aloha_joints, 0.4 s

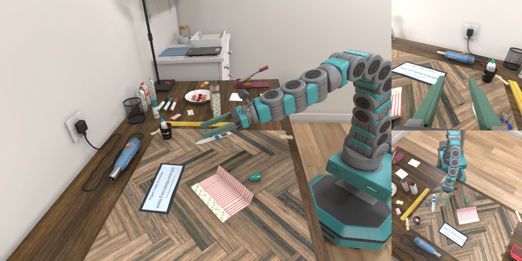R joints 9 7 1 21 91 -7 92, 782 -233 861, 83 -50 -26, -51 -86 3, 46. Torso joints 201. Camera 1152 316 1288, -44 -72 -54, -82 57 -9
[0.157, 0.118, 0.010, 0.371, 1.593, -0.123, 1.598, 0.58, 0.201]

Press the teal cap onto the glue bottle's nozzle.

[-0.218, 0.091, 0.179, 0.356, 1.845, -0.233, 1.116, 0.58, 0.201]
